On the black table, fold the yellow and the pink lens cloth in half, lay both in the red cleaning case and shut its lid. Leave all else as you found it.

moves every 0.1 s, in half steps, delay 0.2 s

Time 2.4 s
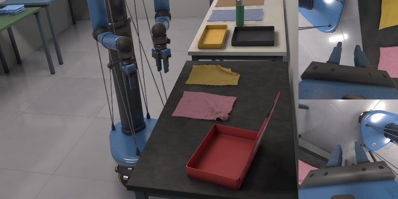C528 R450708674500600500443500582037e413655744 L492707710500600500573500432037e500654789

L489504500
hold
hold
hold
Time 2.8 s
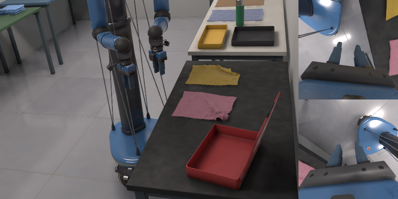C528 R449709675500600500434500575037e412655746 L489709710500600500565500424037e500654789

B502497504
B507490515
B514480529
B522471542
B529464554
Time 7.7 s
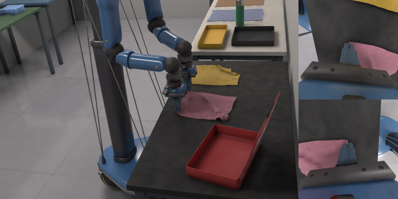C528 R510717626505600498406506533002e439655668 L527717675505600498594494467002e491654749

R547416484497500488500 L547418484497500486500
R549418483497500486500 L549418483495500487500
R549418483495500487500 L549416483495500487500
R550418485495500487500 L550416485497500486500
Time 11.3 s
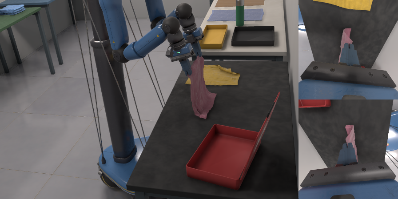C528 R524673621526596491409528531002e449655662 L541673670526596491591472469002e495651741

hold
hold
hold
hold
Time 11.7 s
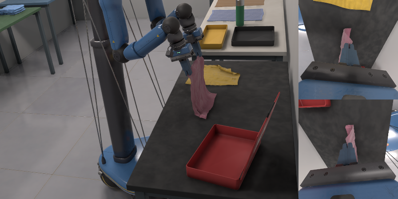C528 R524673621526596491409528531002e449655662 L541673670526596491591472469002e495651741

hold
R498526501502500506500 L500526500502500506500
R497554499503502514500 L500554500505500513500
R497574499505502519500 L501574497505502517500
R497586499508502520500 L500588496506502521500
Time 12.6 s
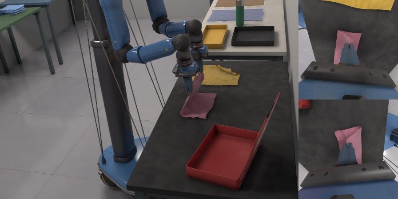C528 R523699620504600498406505534002e453655660 L542699670505600498594495466002e499650739

R522580491509500522500 L524580490509502522500
R528572489508500520500 L528574489506500521500
R524558490506500515500 L524558490503500514500
R519542493 L519542495502500506500
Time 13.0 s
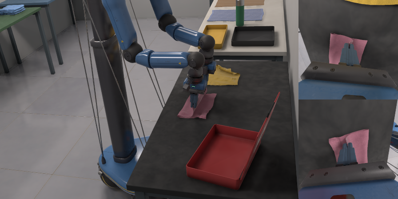C528 R528718618487599505407486535002e466652653 L547718667487599505593514465002e509644729

R510522498 L510522498
R503504501498500501500 L503506501500500500500
hold
hold
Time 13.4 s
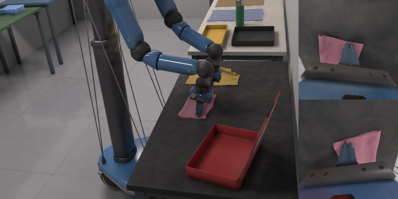C528 R531723617484599506408483535002e471651651 L550724666484599506592517465002e514640724

hold
R502500499502500499510 L502498499501500502510
R504498499502500499521 L504498499501500502521
R507496497 L507496497
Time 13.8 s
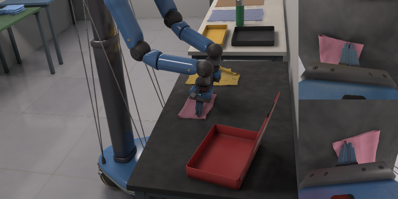C528 R531723618484599506408483535002e471651651 L549724667484599506592517465002e514640724

R513492495500500500525 L513492495499500498516
R522478491499500496500 L522478491499500496500
R529464493497500493505 L528464493497500493504
R518454512496500491500 L517454510496500489500
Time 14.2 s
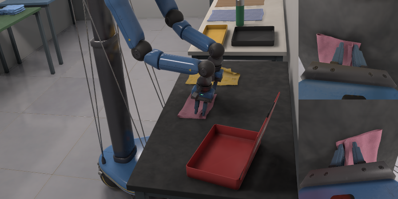C528 R534721616485599506407484535027e473650650 L553721665485599505592516465027e516638723

R502448533495500487500 L501450534497500486500
R491458559496500489500 L489458560497498488500
R487478587497498493500 L484478586497498493500
R486494602 L484494601
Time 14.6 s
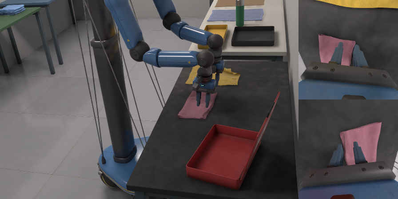C528 R536711623494600502407493535030e467652654 L554711672494600502594507465031e509646733

R487500604499498498503 L485500605499500498500
R488500601 L485502603501498497503
R486498602 L483500604
R487498604501500497500 L483498604
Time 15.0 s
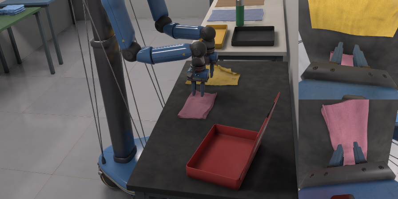C528 R534710642495600501406495534030e460654660 L551710691496600501594504466031e501652747

R485498605 L483498604499498498500
R485498605501498497500 L484498601
R487498604 L485498603501500497500
R489498603499498498500 L485500603501500497500
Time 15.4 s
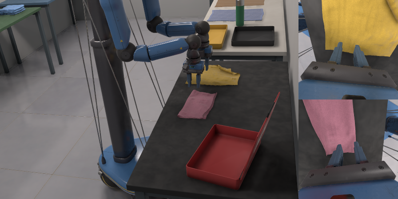C528 R530710668497600500406497533033e452655665 L547710717497600500594503467034e485655764

R486498602499498498503 L484500601501498497500
R486498602501500497500 L486498600501498497503
R487498604501500497500 L484498601
R488498595502498499504 L485498592499498498500
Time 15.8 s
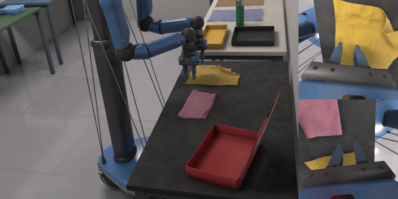C528 R527709690499600499405499532033e452655667 L544709739499600500595501468034e471654770

R492498578502498499500 L489498575
R495498552 L494500550
R499498524 L500500522
hold
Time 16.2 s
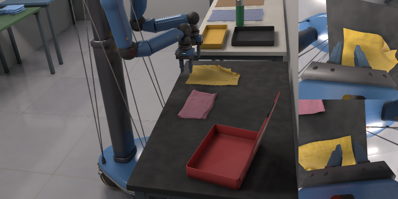C528 R525709706500600499405500531037e455655669 L541709755500600499595500469037e463653769

hold
hold
L498500501
R500504500 L499504503
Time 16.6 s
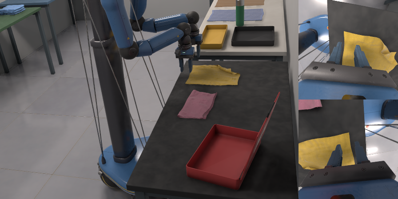C528 R525709708500600500405500531037e456655670 L542709756500600500595500469037e463653768

R500528500499498496500 L496528506499498496500
R499552503498496494500 L493552509498496494500
R499560503497494493500 L491562510500494494500
R499558503499496492500 L493560509500496494500
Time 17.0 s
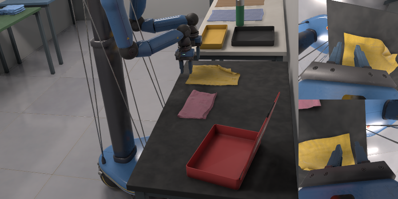C528 R525715708502600499405502530037e455655670 L541715758502600499595498470037e460652768

R498550501500498496500 L493550505499498496500
R500536500 L498534501
R502518499 L500518500
hold
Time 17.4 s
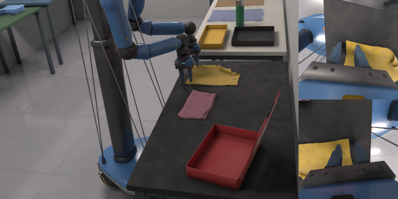C528 R525726708505600498404505528037e454655670 L539726759504600498596495472037e459652768

hold
L500504500499500498500
hold
R506500498500500500481 L506504500500500500482
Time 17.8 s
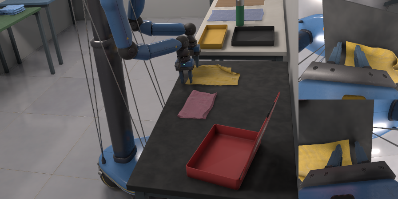C528 R525727708505600499404505528038e454655670 L540726759505600499596495472037e459652768

R514500497 L514504497
R520500496500500500463 L521504494499500498463
R522502496 L528502493
R517502495 L521502494
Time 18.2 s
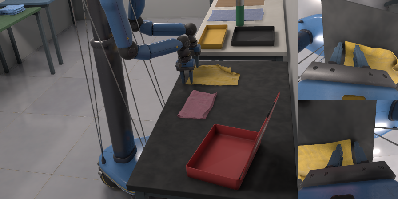C528 R527727708505600499404505528021e456654670 L541726758505600499596495472019e461652768

R512500497 L510506498
R506504500 L506506500
hold
hold
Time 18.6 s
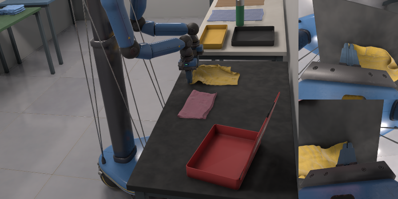C528 R529726707505600498404505528002e458654671 L544726757505600498596495472002e463653767

hold
hold
R505480502 L508482499
R511454500 L514456499
R523434493499500498500 L524432495499500498500
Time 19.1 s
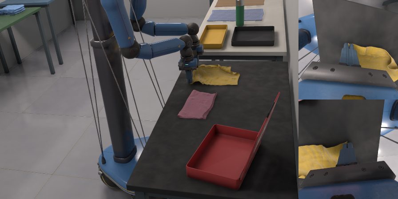C528 R530726707505600498404505528002e457654671 L544726757505600498596495472002e463653767

R535422491497500493500 L535420491498500494500
R542416488496500489500 L544416487497500488500
R546418486495500487500 L548418485497500486500
R550418485494500485500 L551418487496500484500
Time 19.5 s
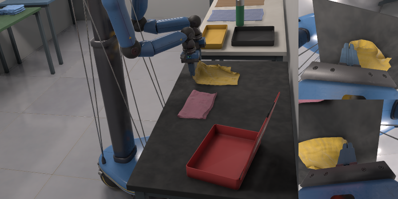C528 R536710706509600498404509528002e460654672 L550711756509600497596491472002e467654767

R550418485494500485500 L551418487496500484500
R551418487496500484500 L551416487494500485500
R551418487496500484500 L549418487494500485500
R550416485494500485500 L548418485496500484500
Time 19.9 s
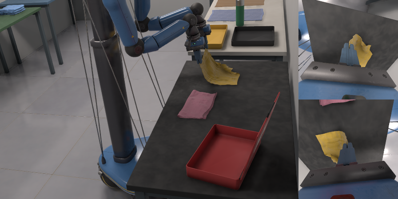C528 R547692702520598494406521527002e465653673 L561692753520598494594479473002e474655766

R548418485494500485500 L550418485496500484500
R549418487496500484500 L551416487496500484500
R549420487496500484500 L549420487497500486500
R541432488496500489500 L541432488497500488500
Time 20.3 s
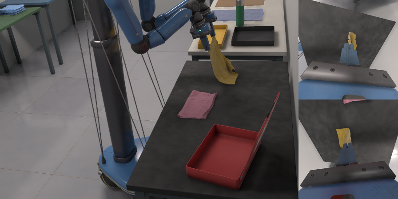C528 R558674699531595491409532526002e473650676 L572674749531595491591467474002e486655765

R531448490496500491500 L529448493496500491500
R515472494 L516472496
R504490499
hold
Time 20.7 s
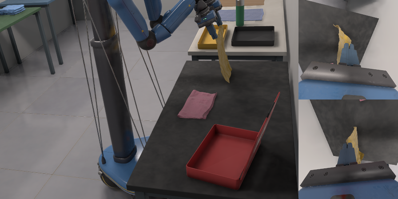C528 R566660697539592489412540525002e480647678 L580660747539592488588460475002e495655763

R496502501 L496502501
R481514505501500502500 L483512505501500502500
R465524509502500506500 L465524509502500506500
R456530513501500508500 L456530513503500507500
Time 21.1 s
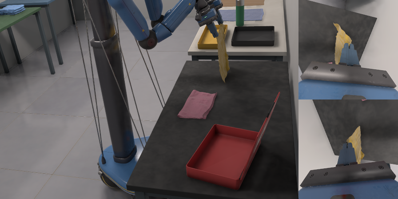C528 R565660697539592489412540525002e478648678 L580661747538592488588460475002e493655764

R453530512502500510500 L454530514504500509500
R453532512504500509500 L454530514504500509500
R454532514504500509500 L456530513502500510500
R458530512502500510500 L458530512502500510500
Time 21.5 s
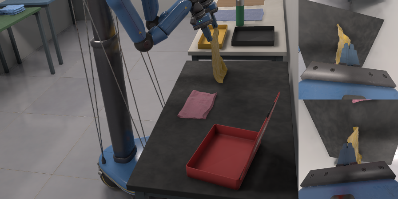C528 R556667700533594491410534526002e472650676 L570667750533594491590466474002e484655765

R463526510501500508500 L461528511503500507500
R476516505 L475516508
R490506502501500502500 L490504502501500502500
hold
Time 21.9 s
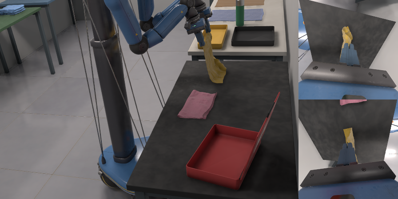C528 R547673702527596492408528526002e467652675 L562673753527596492592472473002e476655766

hold
hold
hold
hold
